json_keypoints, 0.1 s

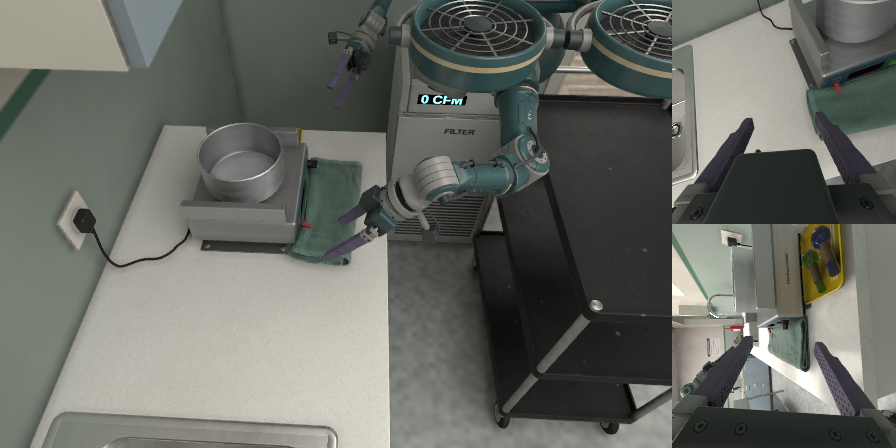R 396 56 1036, 38 85 -37, -15 -34 -93, 80. L 363 547 1090, 65 -5 -76, -22 -97 -13, 80. Camera 338 1072 1796, 4 -62 -79, -100 -5 0
{"right": {"points": [350.2, -45.4, 1080.7, 403.2, 73.3, 1082.4, 388.3, 39.3, 989.7]}, "left": {"points": [284.3, 552.7, 1180.9, 351.8, 498.7, 1083.8, 373.5, 595.5, 1096.5]}}

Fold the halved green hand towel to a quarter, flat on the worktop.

{"done": true}
